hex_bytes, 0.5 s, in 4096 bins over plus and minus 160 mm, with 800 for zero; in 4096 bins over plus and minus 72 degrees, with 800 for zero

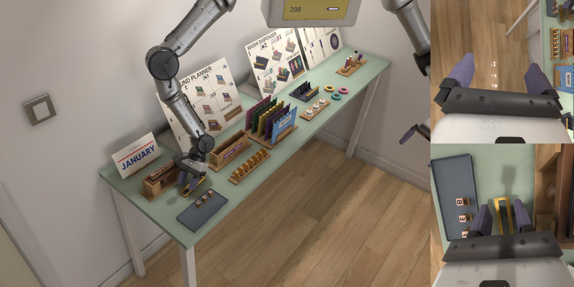R -105 980 895, -35 80 -48, -80 0 59, 43. L 630 726 798, -66 68 -32, -58 -19 79, 94. Camera 1024, 0 66 75, 100 0 0

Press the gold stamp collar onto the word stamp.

7667FC70E8028E08008B8800800800800800800000
